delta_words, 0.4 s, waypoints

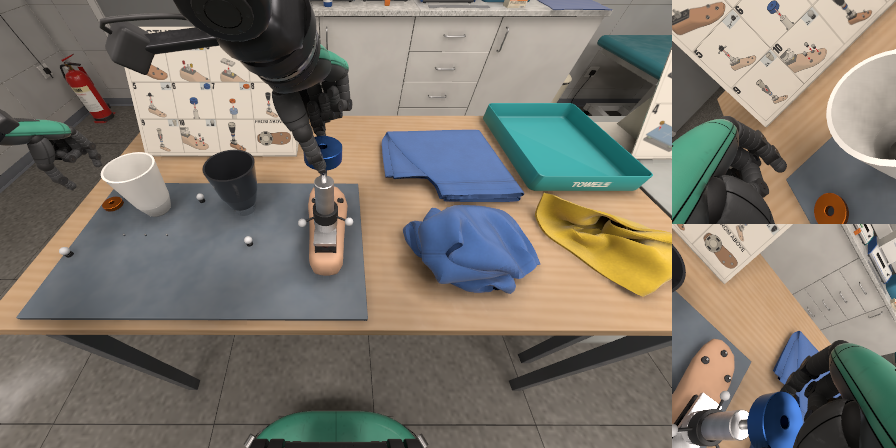R -21 212 304, 26 97 -2, 3 2 100, 29, tips 15 17 124, 15 77 125, 6 45 63, -10 42 56, -22 41 51. L -513 357 429, 0 100 -1, -17 -1 -98, 36, tips 14 -12 124, 15 -82 125, 6 -44 74, -10 -40 66, -21 -39 59. Base. Head 0 42. Camera 1266, 0 77 63, 100 0 0

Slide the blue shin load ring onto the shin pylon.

R down 6 close 15t501518497i502482497m500500500r500499501l500500500 L right 0t500500500i500501500m500500500r500500500l501500499 B500500500
